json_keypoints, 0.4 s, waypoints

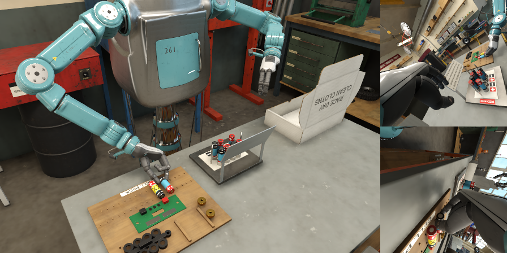R 388 -271 883, 81 -11 -57, 5 99 -12, 7, tips 15 31 124, 16 62 125, 7 44 73. L 415 165 1084, 24 -31 -92, -56 73 -39, 30, tips 15 -24 124, 24 -69 125, 6 -69 125. Base. Camera 994 -622 1557, -66 51 -55, 61 79 0
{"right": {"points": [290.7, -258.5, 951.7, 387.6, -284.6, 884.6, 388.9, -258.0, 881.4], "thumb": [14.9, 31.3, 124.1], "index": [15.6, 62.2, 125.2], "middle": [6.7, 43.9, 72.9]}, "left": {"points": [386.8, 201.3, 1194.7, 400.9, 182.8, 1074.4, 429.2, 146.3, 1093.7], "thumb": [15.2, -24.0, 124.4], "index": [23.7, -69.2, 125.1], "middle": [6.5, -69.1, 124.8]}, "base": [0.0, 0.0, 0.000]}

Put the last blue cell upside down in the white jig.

{"right": {"points": [290.6, -258.4, 957.2, 387.7, -281.1, 889.7, 388.6, -261.3, 887.3], "thumb": [16.9, 50.3, 117.2], "index": [18.5, 43.9, 118.3], "middle": [6.7, 43.9, 69.0]}, "left": {"points": [386.8, 201.3, 1194.8, 400.9, 182.8, 1074.4, 429.1, 146.3, 1093.7], "thumb": [15.4, -24.4, 123.9], "index": [23.6, -69.3, 125.0], "middle": [6.5, -69.3, 124.9]}, "base": [-0.1, -0.2, 0.000]}
